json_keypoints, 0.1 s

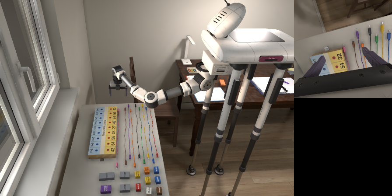R 811 -242 906, 2 -10 -99, -100 2 -2, 110. Base. Camera 735 1275 1907, -8 -82 -56, -100 8 2
{"arm": {"points": [808.5, -229.7, 1025.7, 875.5, -243.1, 907.5, 745.5, -241.0, 905.1]}, "base": [0.0, 0.0, 0.000]}

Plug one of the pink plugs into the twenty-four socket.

{"arm": {"points": [808.7, -237.2, 1020.0, 874.2, -247.7, 900.7, 744.2, -245.5, 900.0]}}
